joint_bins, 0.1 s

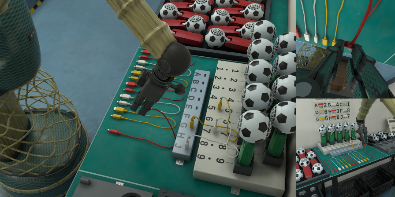R joints 138 -6 -30 92 20 -81 -21, 682 -392 136, -43 12 -89, -23 -97 -2, 17. Torso joints 518. Camera 798 -1071 889, -9 68 -73, 100 8 -5

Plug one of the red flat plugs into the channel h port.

131 128 128 131 132 141 125 0 128
